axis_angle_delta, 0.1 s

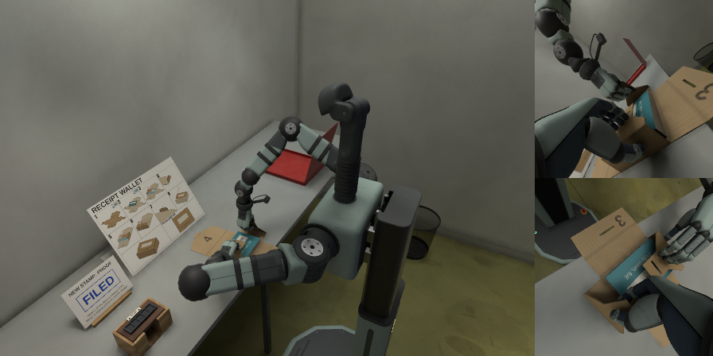R 451 -84 61, 4 -59 -80, -2 80 -60, 0, tips 13 31 104, 18 41 104, 4 42 104, -11 42 103. L 429 78 45, 15 -44 -88, -28 84 -47, 44, tips 13 -11 104, 18 -67 105, 4 -68 105, -10 -68 102. Base. Camera -199 867 1061, 43 -71 -56, -87 -50 -3

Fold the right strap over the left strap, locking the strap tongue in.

right position: 0.1 -0.6 0.6; rotation: 1.00 0.02 0.00 5.5; thumb: 0.0 -0.1 0.0; index: 0.0 0.1 0.0; middle: 0.0 0.1 0.0; ring: 0.0 0.1 0.0
left position: 0.0 -0.1 0.0; rotation: 0.93 0.35 -0.13 0.1; gripper: 4.3; thumb: 0.0 0.1 0.0; index: 0.0 0.0 0.0; middle: 0.0 0.1 0.0; ring: 0.0 0.0 0.0
base: 0.0 0.0 0.0
